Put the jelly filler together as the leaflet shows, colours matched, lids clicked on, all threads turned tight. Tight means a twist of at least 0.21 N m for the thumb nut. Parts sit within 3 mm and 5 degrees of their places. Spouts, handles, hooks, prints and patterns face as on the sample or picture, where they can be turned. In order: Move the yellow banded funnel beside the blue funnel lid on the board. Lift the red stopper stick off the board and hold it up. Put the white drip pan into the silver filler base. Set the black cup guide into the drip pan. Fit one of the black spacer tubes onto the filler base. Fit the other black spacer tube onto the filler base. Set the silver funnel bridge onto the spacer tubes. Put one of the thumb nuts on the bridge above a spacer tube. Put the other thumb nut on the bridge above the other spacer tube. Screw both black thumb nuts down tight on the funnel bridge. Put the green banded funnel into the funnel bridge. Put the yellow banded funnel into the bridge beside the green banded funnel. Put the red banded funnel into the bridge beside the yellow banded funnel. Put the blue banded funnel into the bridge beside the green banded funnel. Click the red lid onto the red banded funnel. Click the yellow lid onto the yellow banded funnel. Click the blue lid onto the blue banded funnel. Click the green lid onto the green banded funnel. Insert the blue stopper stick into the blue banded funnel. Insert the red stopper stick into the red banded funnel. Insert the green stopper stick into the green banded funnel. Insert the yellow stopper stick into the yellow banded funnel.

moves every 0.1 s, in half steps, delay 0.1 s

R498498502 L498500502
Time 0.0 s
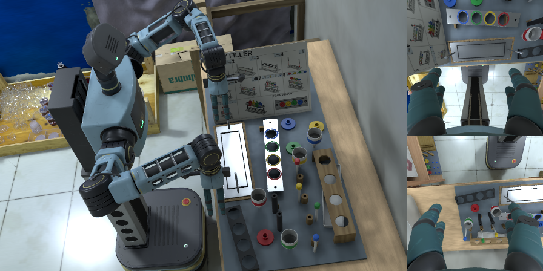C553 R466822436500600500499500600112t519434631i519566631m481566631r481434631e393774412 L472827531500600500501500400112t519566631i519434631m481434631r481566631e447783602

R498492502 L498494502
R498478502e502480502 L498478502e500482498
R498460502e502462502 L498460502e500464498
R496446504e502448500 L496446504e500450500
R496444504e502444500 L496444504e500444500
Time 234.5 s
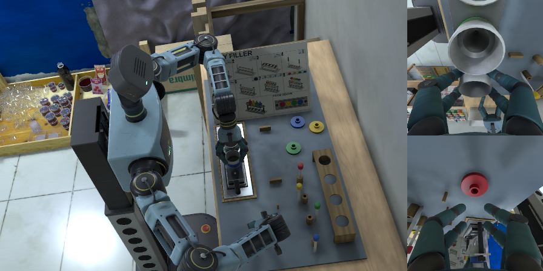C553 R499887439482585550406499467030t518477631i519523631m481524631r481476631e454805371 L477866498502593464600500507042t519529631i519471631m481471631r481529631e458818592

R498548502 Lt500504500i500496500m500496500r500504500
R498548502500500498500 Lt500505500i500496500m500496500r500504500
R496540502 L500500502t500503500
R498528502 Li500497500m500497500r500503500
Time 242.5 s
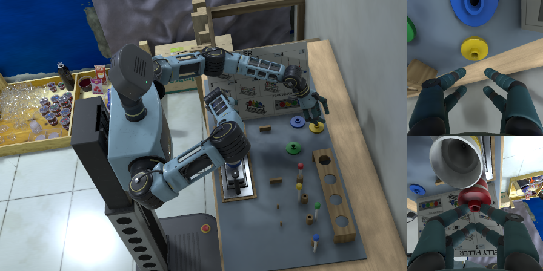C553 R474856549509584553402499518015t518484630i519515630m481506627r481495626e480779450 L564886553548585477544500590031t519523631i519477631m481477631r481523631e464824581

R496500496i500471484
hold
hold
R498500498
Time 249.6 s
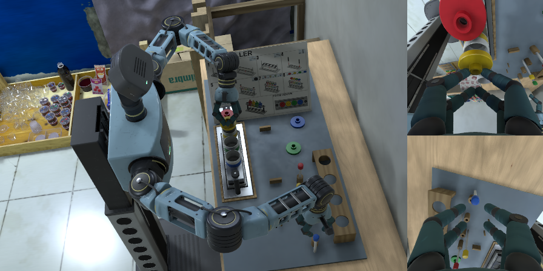C553 R540864424500600500405500467031t518477631i519523631m481524631r481476631e473791389 L474849526490585448598500481016t519517631i519485630m481494627r481507627e429809612

hold
R496498500
hold
L498500502
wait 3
L498516500500500498500
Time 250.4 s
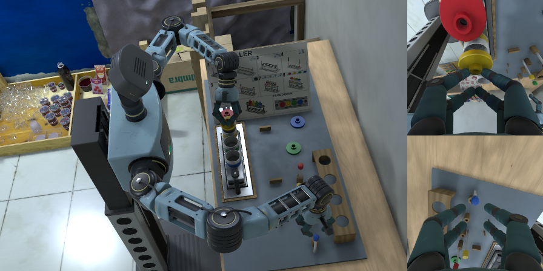C553 R539864424500600500405500467031t518477631i519523631m481524631r481476631e473791389 L474849527490585448598500481016t519517631i519485630m481494627r481507627e429809612

L500530502502498498500
L500540502
L498540500
L498534500
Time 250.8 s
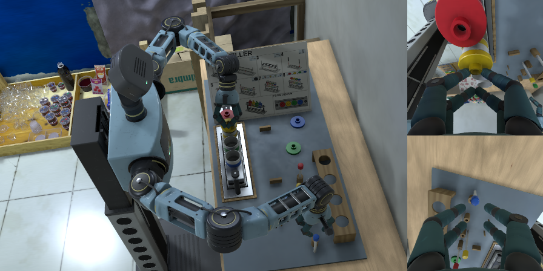C553 R539864424500600500405500467031t518477631i519523631m481524631r481476631e473791389 L474854527490585449598500482016t519517631i519485630m481494627r481507627e429810612

L498528500
L498532500t500490496i500515494m500505497r500494497
L498536502t500488496i500518493m500508496r500491496
L500530502t500485495i500521492m500511494r500489494
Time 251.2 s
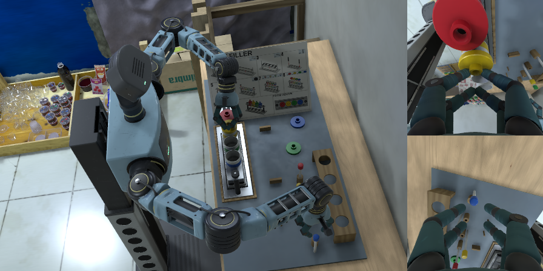C553 R539864423500600501405500467031t518477631i519523631m481524631r481476631e474791389 L474855526492586449598499482016t518517629i519485628m481494627r481506627e429810612

L500524502t501484494i500523491m500513493r500487493
L500518502t501482493i500525489m500516491r500484491
L500512502t501481492i500526488m500517490r500483490
hold
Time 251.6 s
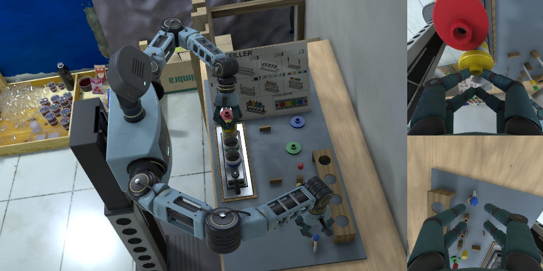C553 R539864424500600500405500467031t518477631i519523631m481524631r481476631e474791390 L474855526491586450598499482015t517516629i519486628m481495626r481506627e429810612

hold
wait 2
L498516502
L498520502
L498526502
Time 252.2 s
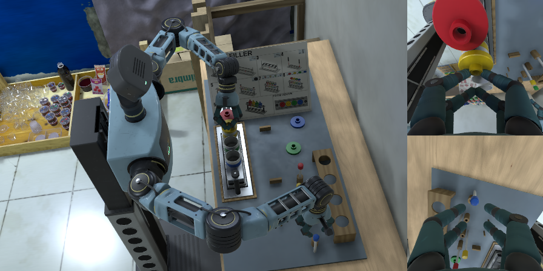C553 R539864424500600500405500467031t518477631i519523631m481524631r481476631e474791389 L474855527491586449598500482014t518516629i519486628m481495626r481506627e429810612

L498530502
L498534502
L500536502
L500532502
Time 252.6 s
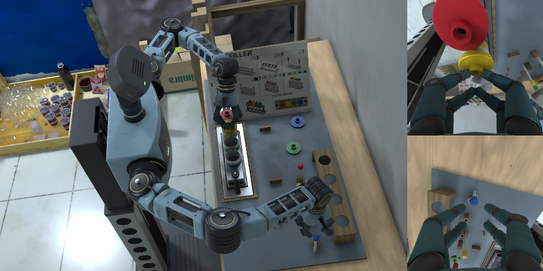C553 R539864423500600501405500467031t518477631i519523631m481524631r481476631e474791390 L474855526492586450598499482014t517517629i519486627m481495626r481506627e429810612

L504502504500500500500
hold
hold
hold
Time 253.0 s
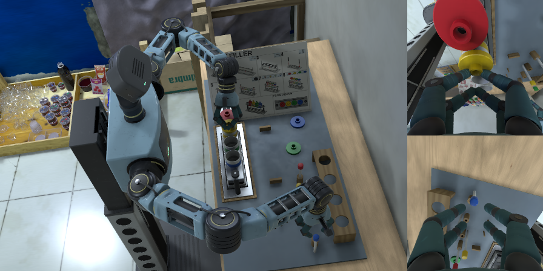C553 R540864424500600500405500467031t518477631i519523631m481524631r481476631e474791390 L475855527491586451598500482014t518515629i519485628m481495626r481506627e429811612

L498504504
hold
L498498502498500500500
L498490502
